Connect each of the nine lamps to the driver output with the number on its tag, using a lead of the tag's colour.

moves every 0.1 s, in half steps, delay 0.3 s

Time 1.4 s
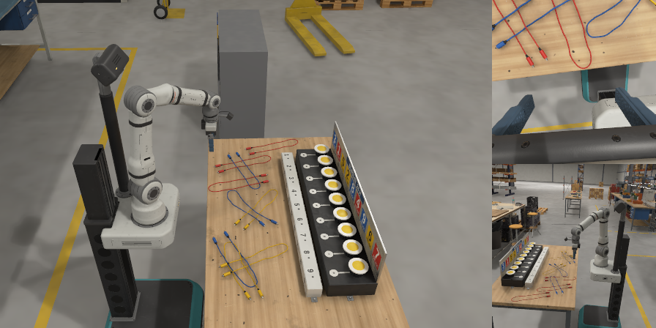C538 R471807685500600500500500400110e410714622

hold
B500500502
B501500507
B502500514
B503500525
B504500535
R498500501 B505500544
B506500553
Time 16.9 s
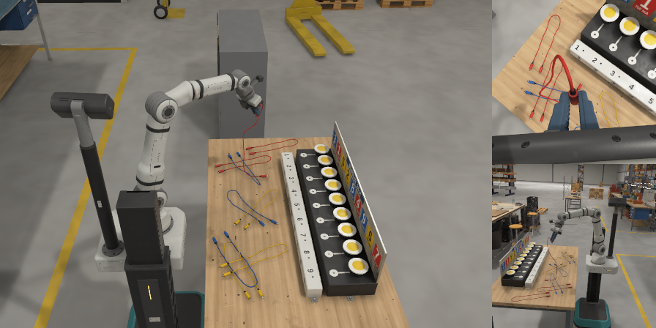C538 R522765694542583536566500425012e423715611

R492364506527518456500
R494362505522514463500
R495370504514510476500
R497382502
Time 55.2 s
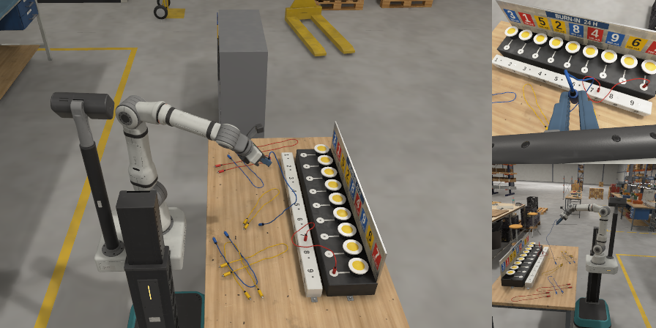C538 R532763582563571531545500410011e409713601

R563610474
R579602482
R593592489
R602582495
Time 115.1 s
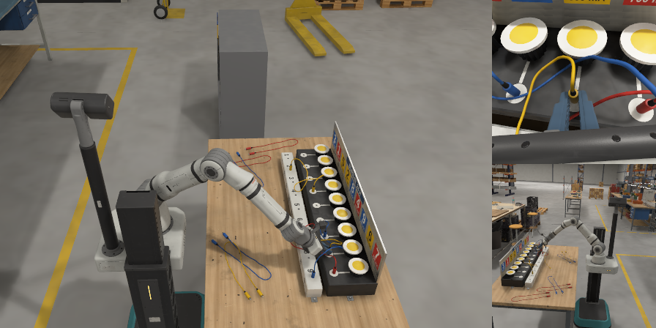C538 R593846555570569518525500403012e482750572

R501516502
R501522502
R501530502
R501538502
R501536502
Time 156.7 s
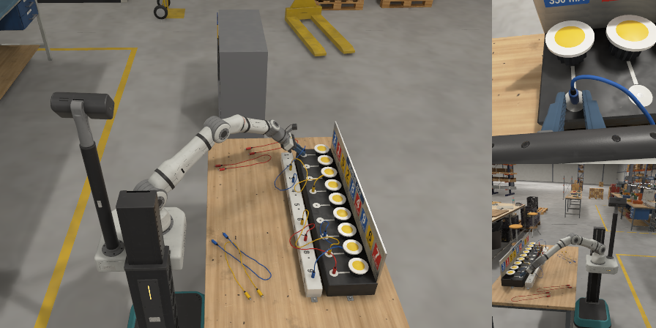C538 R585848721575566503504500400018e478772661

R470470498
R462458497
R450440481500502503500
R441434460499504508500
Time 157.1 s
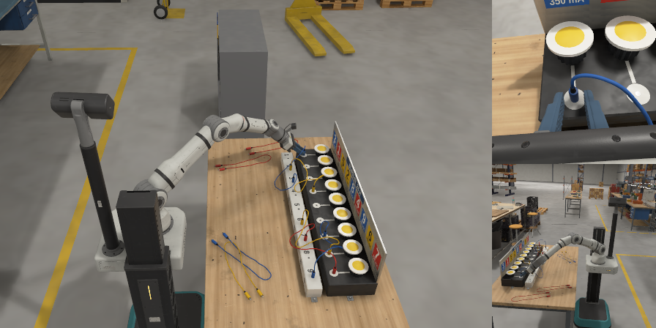C538 R583846721575566503504500400032e476767661

R433440433500510520500
R426456413500514530500
R423470400501518534500
R421478394500518536500
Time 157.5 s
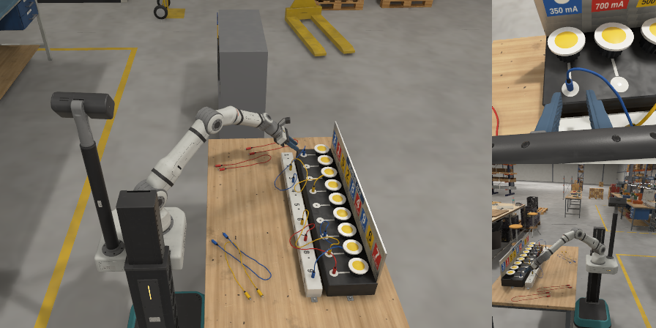C538 R572834716573568502503500400032e467751654

R423488390503518536500
R424494389504518538500
R426498388505518536500
R426500391504518535500
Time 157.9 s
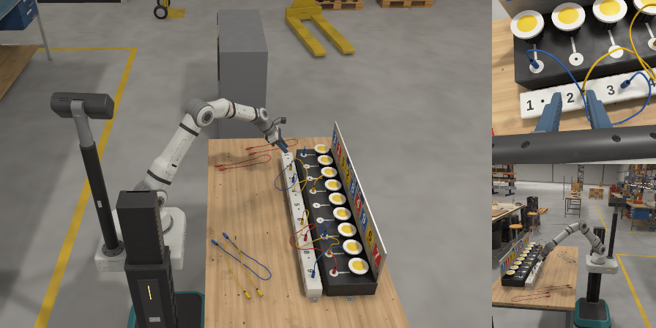C538 R559828699558582496492500400032e461740645

R426506391507518535500
R427508389507518535500
R429510388508518534500
R430512390508518534500
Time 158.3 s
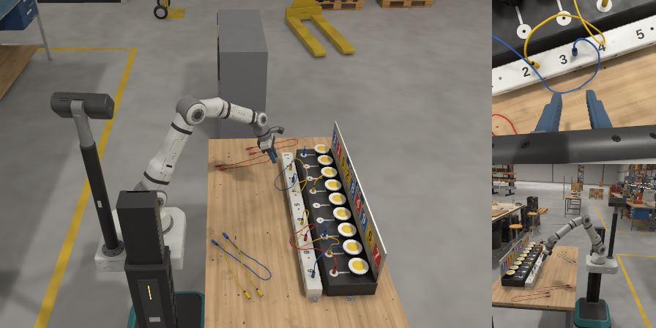C538 R544826676536593493480500402032e454729632

R428514391511518534500
R431516391513518533500
R431518391513518533500
R432520393512518531500
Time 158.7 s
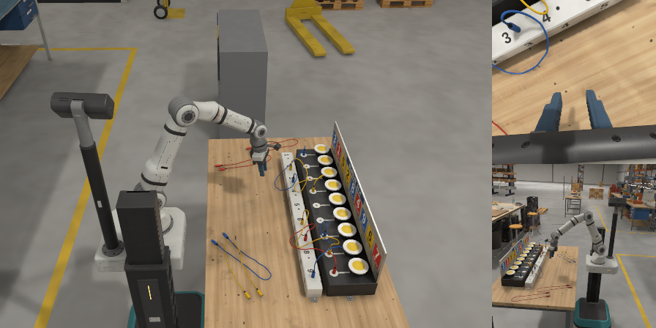C538 R527829651510599497467500406032e448722617

R432522396513518530500
R432524396516518531500
R433526397516516531500
R435530399516516531500
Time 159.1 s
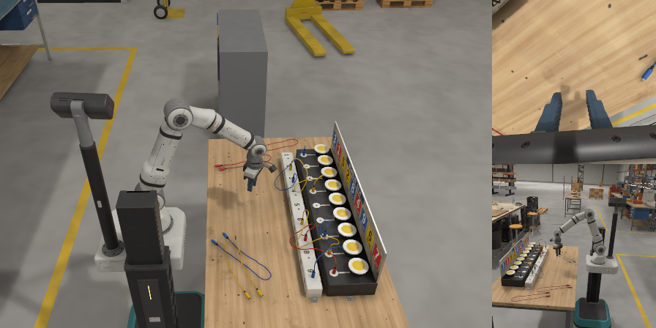C538 R514832628488599507455500411032e445720607

R436534401518518529500
R437536402520518530500
R437542405520518530500
R440548410520518530500
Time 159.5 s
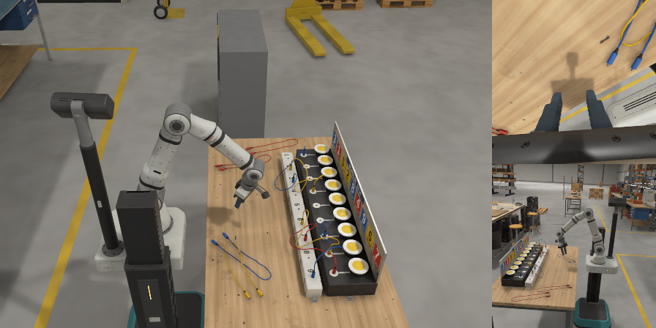C538 R502837610471594519446500416032e447720600

R446552423521516527500
R454554437521514524500
R467554460515510516500
R477550480507506509500
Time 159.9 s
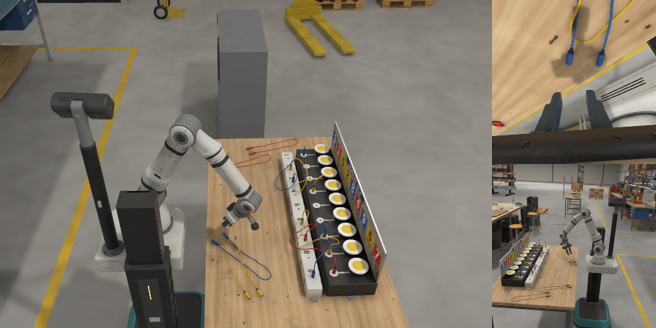C538 R487847588456580540433500425032e459728582

R488532494
hold
R500500500500500500500
hold
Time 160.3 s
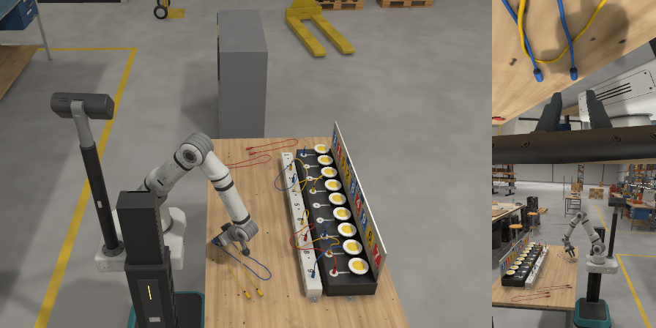C538 R481856581451571550429501430032e465734573

hold
R495518509498502501500
R488536517
R484542522500502500500
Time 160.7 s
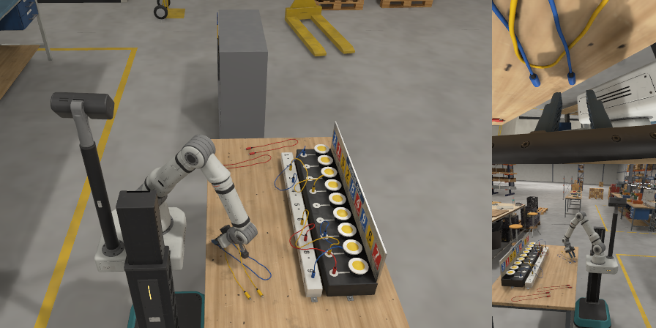C538 R481858581451571551429500430032e466735572

R486534518
R488528514500502500500
R492520509
R495512506
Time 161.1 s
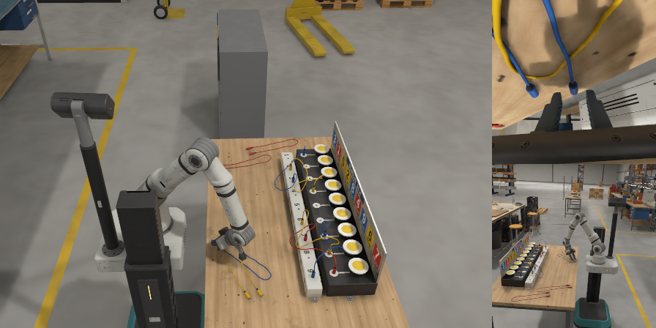C538 R478865584451571551428500431032e470739572

hold
hold
R498502501500500500468
hold
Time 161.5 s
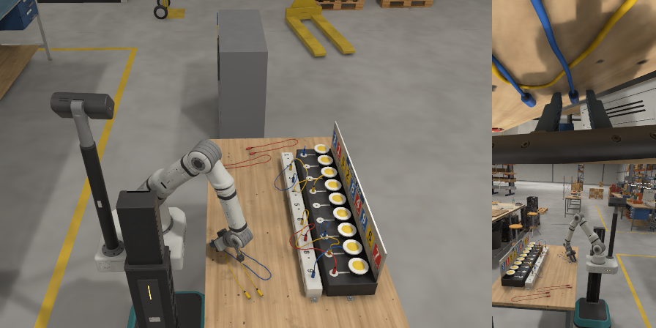C538 R477868586451571551427500432032e472740571

hold
hold
hold
hold
hold
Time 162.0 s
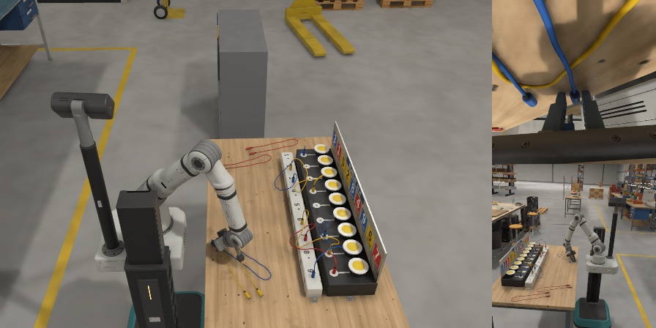C538 R477868586452571552427500432013e472740571

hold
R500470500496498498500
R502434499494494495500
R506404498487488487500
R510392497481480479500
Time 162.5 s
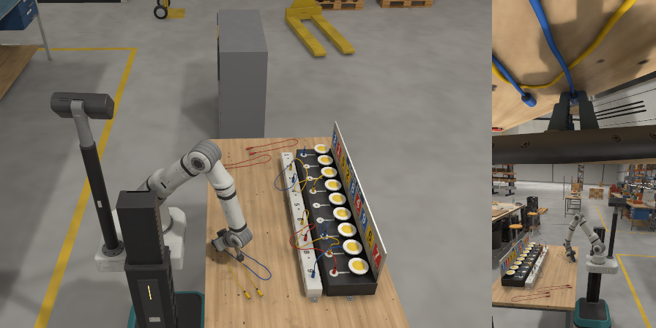C538 R477868586452571552427500432012e472740571

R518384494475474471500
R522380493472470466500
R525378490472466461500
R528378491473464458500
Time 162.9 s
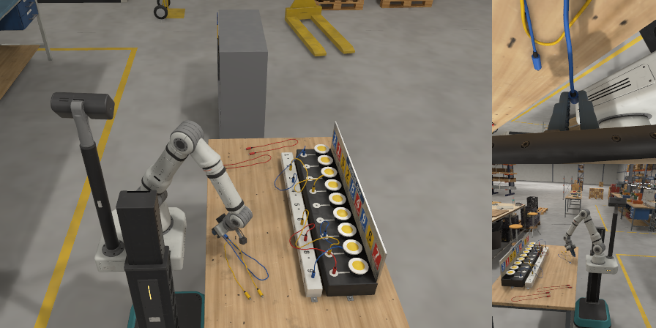C538 R479844585457583535437500423013e449722585

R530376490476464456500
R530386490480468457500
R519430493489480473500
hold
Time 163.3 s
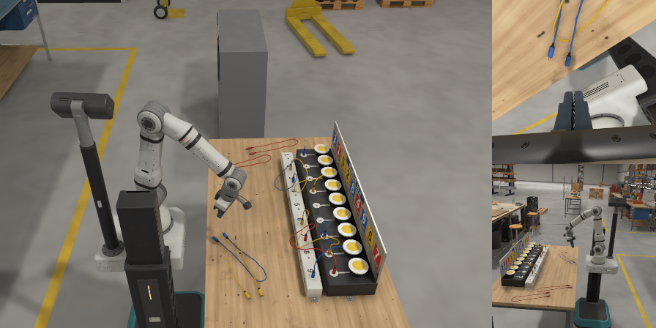C538 R485819583480597509458500409000e419714598

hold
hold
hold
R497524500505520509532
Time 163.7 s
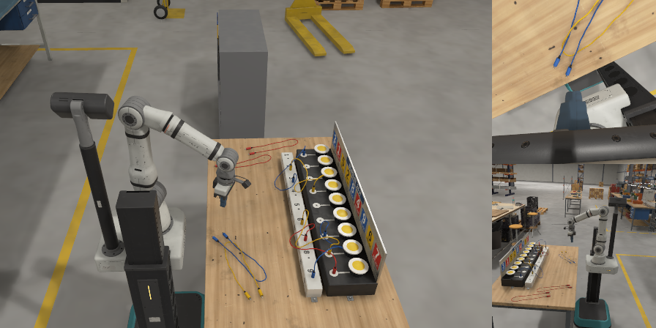C538 R488810582491600503466500406000e409713601

R496552501510542520500
R492586503517548532500
R489606506526544540500
R485620507534536544500
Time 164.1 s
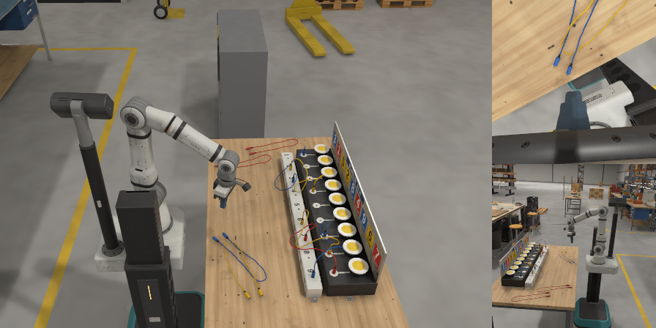C538 R487815582485599508453500412000e415714599

R485620507537528542500
R486612508535518536500
R486600511530510530500
R489582511522504521500
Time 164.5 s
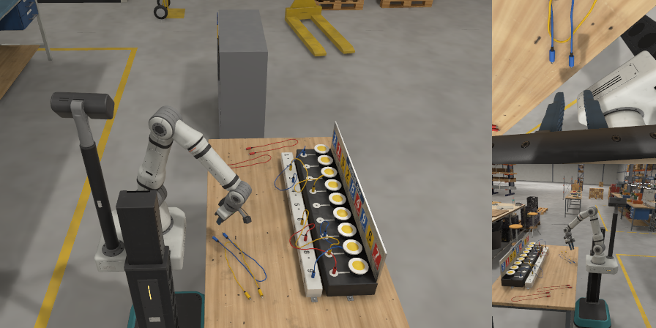C538 R484838583462586536431500427032e445721587

R492562509511502511500
R494534505
hold
R500500500500500500500
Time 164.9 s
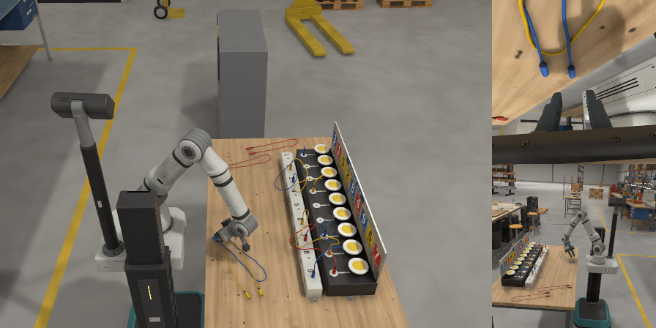C538 R482855585452572550428500431032e463732577

hold
hold
R493516511
R485534519
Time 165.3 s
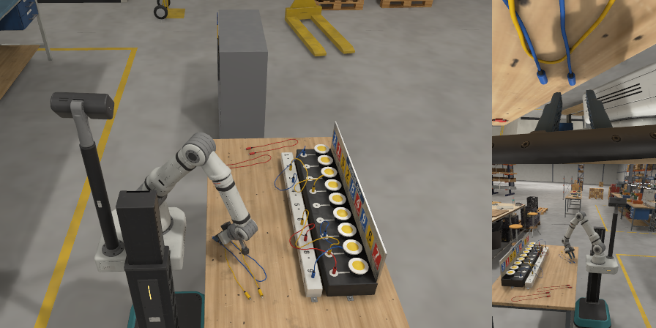C538 R481858585451571551428500431032e467735575

R484542522500502500500
R486536518
R488528514
R493520511
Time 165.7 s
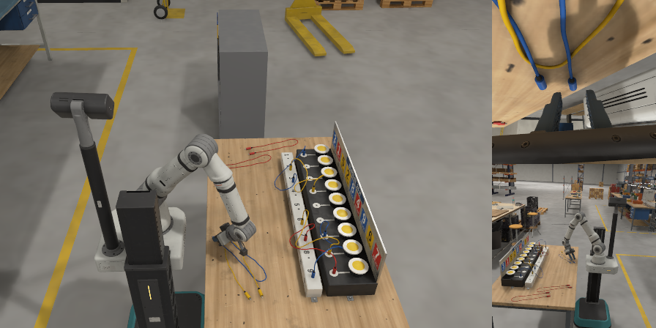C538 R479863588451571551427500431032e470737575

R496510505
hold
R498500501500500500468
hold
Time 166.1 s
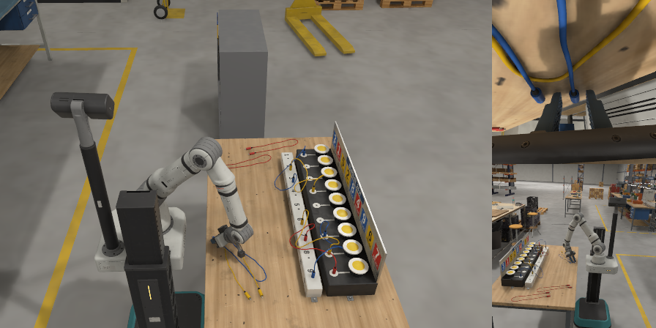C538 R478868591452571551427500431032e472739574

hold
hold
hold
hold
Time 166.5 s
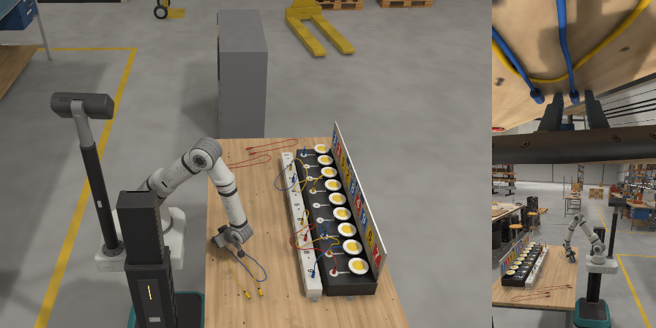C538 R477868591452571552427500432023e472739574

hold
hold
R508470497499498498500
R517438492496496495500
R537416482485486484500
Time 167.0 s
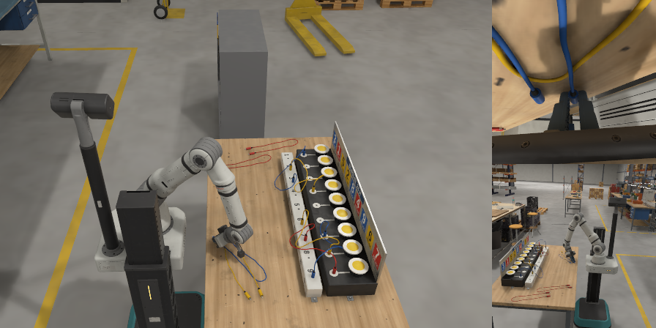C538 R477868591452571551427500432012e472739574

R558414473475476474500
R584418465469466463500
R601428457467462457500
R610438450468462452500
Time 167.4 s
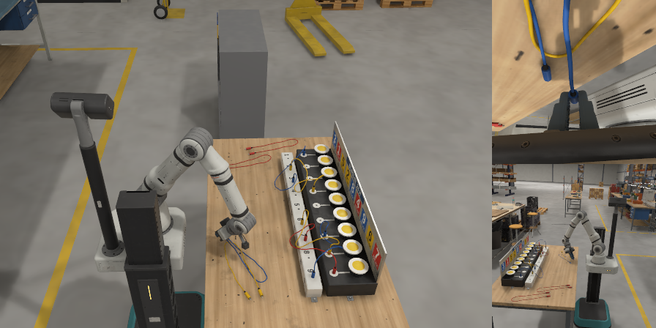C538 R485853587455580540434500425012e460729582

R616448448471462449500
R619458448476460446500
R622468449480460445500
R625476449483460442500
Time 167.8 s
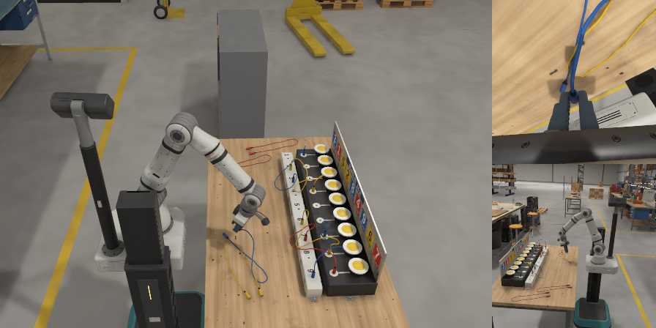C538 R507839578478597511457500410012e450722590

R625484449488460441500
R619492454492462443500
R608498457495466448500
R591504465499472456500
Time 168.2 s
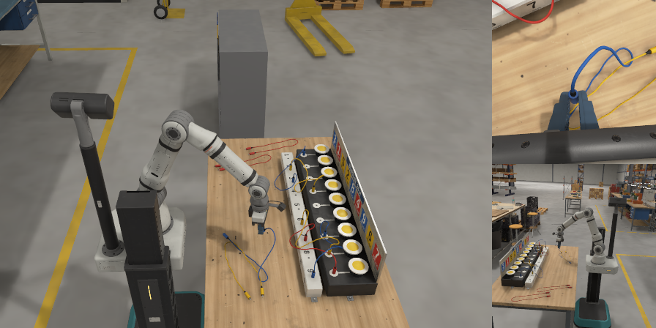C538 R532834568517598498485501401012e448722590

R575508470500478464500
R562512475502480470500
R557514479502482473500
R554520481503484475500
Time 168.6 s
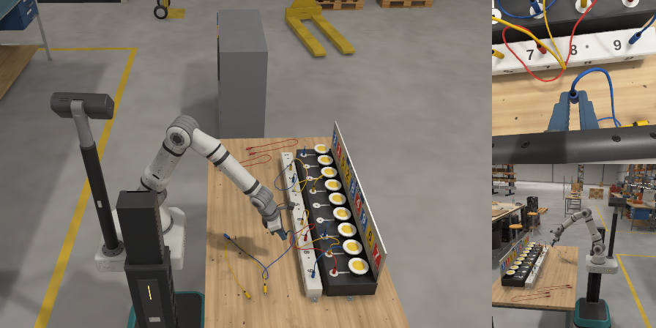C538 R552834560547588503506500400012e454725584

R554522481503484475500
R553528484503484475500
R552534485504484476500
R544544491503490485500
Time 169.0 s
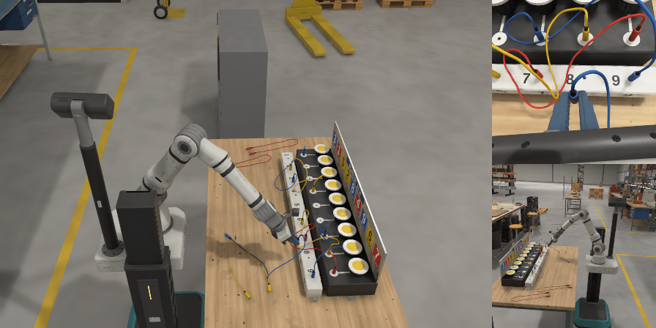C538 R562837557559580510517501401012e460729580

R535546496
R518530501
hold
hold
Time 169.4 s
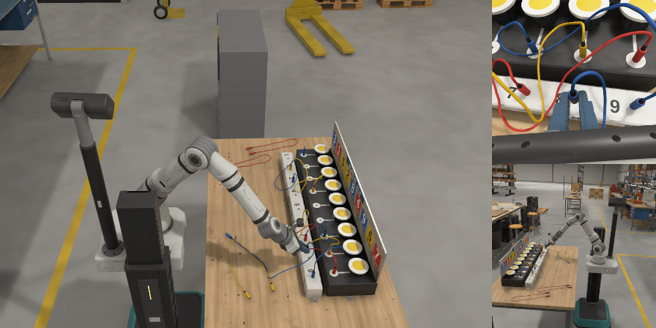C538 R572846554568571518525500403012e471739572

hold
hold
R502506499
R503510498
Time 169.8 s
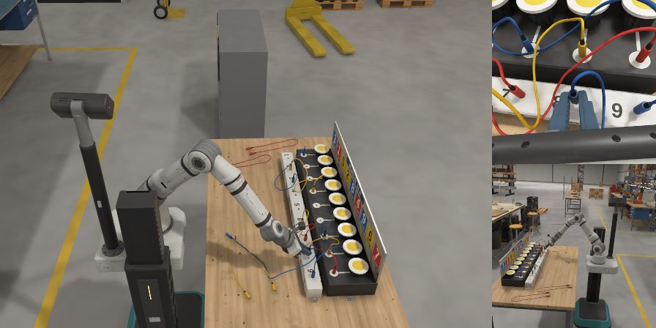C538 R573847554568571518525500403012e472740572

R503514498
R500512500499500498500
R498512501
R500516500
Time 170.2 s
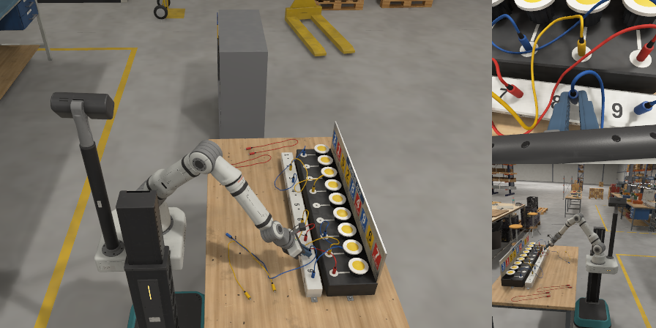C538 R574849554568571518525500403012e473741571

R501520502
R500524500
R501530502501500502500
R501536502
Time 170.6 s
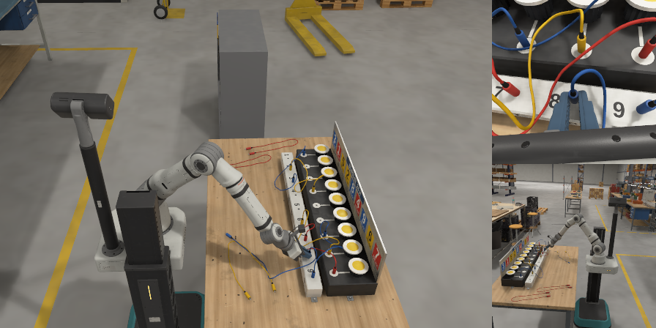C538 R574851554569570517525499403012e474742571

hold
hold
R500518500
R500506500
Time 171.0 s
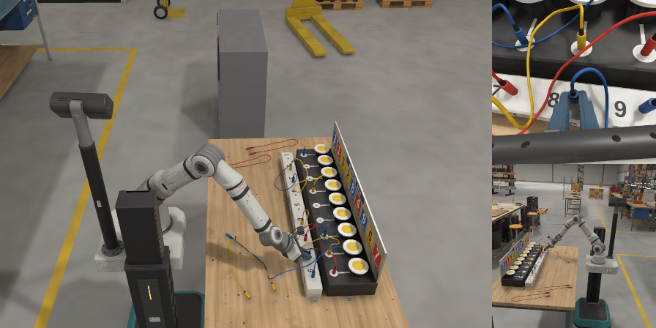C538 R574853554571568518525500403012e475744570

R500500500
R498494501
hold
hold
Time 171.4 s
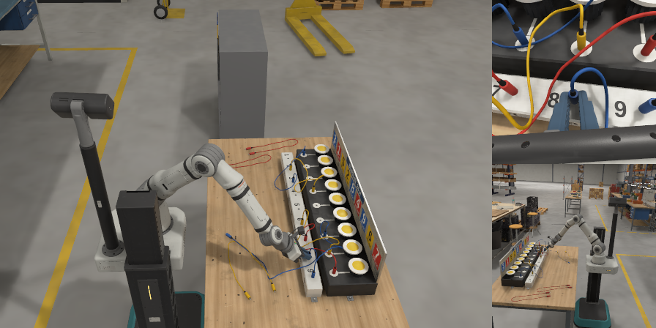C538 R574853554569570518525500403012e475743570

R498498501
hold
hold
hold
hold
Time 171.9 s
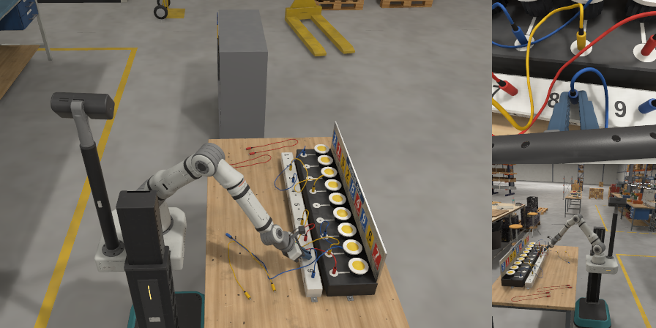C538 R574853554569571518525500403012e475743570

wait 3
R500500500500500500510
R500500500500500500506
hold
hold
R498500501500500500514
R494494499
R486484498
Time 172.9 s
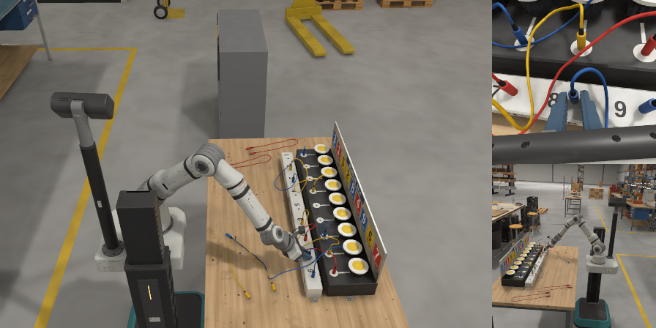C538 R574853554569571518525500403018e475743570

R475470494
R468458492
R461444495500502503500
R454432500499504506500
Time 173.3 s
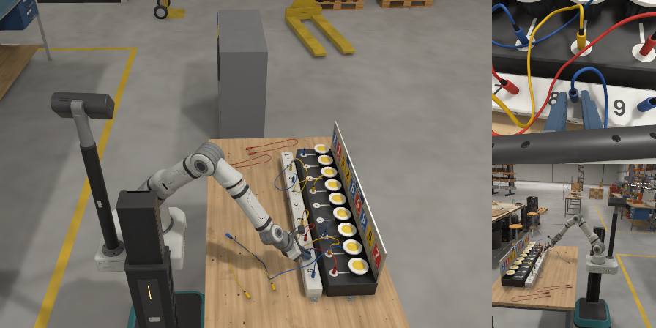C538 R573852554569571518525500403018e473742571

R449434506497508512500
R450450511496512518500
R455468514496514524500
R459476516497516525500
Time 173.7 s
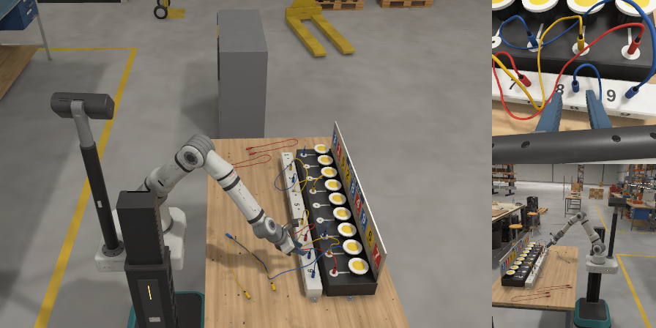C538 R564838552567572516523500403032e461731575

R459482516497516525500
R459486516497516525500
R457490520498518527500
R452492522499520531500
